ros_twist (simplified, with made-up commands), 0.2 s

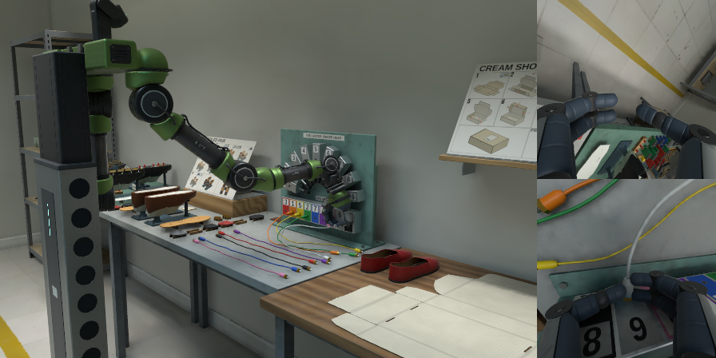R 727 -413 71, 15 23 -96, -9 97 22, 4, tips 0 -9 126, 12 13 131, -12 13 131. L 142 702 141, -13 45 -88, -45 76 46, 23, tips 0 20 130, 12 -19 130, -12 -19 130. Base. Camera -634 -1623 564, 64 75 -17, 76 -65 -1

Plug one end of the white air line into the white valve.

right_twist: {linear: {x: 0.000, y: 0.002, z: 0.007}, angular: {x: 0.00, y: 0.00, z: 0.00}}
right_gripper: {position: 0.018}
right_thumb: {thumb_x: 0.000, thumb_y: -0.101, thumb_z: 0.051}
right_index: {index_x: 0.000, index_y: 0.085, index_z: 0.035}
right_middle: {middle_x: 0.000, middle_y: 0.090, middle_z: 0.035}
left_twist: {linear: {x: 0.000, y: 0.000, z: 0.000}, angular: {x: 0.00, y: 0.00, z: 0.00}}
left_gripper: {position: 0.023}
left_thumb: {thumb_x: 0.000, thumb_y: 0.000, thumb_z: 0.000}
left_index: {index_x: 0.000, index_y: 0.000, index_z: 0.000}
left_middle: {middle_x: 0.000, middle_y: 0.000, middle_z: 0.000}
cmd_vel: {linear: {x: 0.000, y: 0.000}, angular: {z: 0.00}}
